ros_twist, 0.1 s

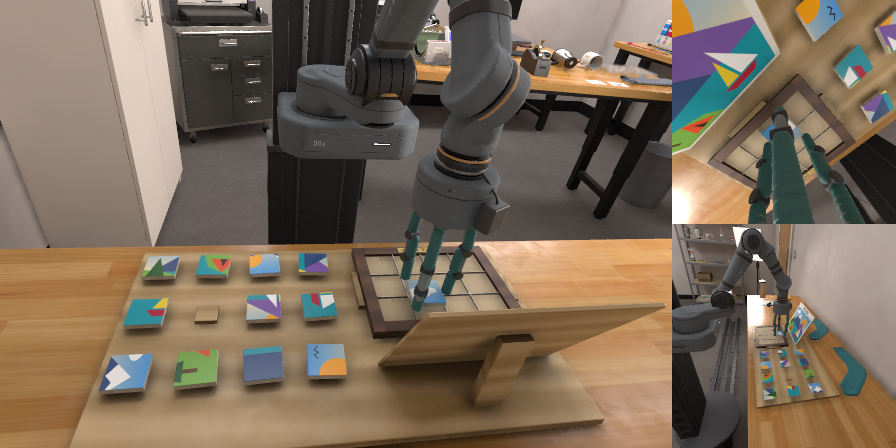R 502 101 71, -1 -1 -100, -3 -100 1, 59. Base. Camera 931 -130 483, -81 16 -56, 14 99 8

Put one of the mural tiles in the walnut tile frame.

twist: {linear: {x: 0.010, y: 0.237, z: -0.015}, angular: {x: -0.03, y: -0.02, z: 0.03}}
gripper: {position: 0.048}
cmd_vel: {linear: {x: 0.000, y: 0.000}, angular: {z: 0.00}}
